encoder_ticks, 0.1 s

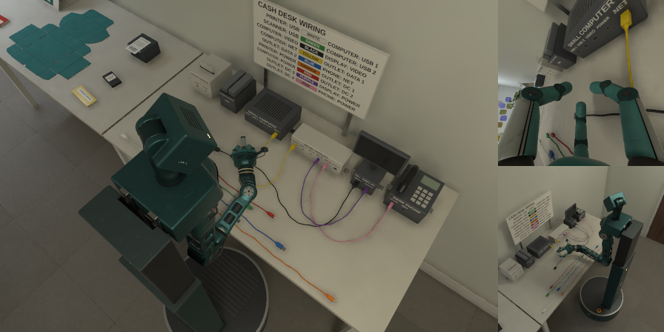R joints -4 -14 112 107 -40 83, 470 181 90, 67 64 -39, -28 -27 -92, 34, tips 0 -25 152, 22 12 152, -22 13 152. Torso joints 595. Base. Camera -162 -403 1292, 40 35 -85, 63 -77 -3
2003,1891,3328,3261,1598,2990,34,0,-25,152,22,12,152,-22,13,152,595,0,0,2048

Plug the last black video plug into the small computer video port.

2049,1924,3309,3217,1452,3066,33,0,-25,152,22,13,152,-22,13,152,595,0,0,2048
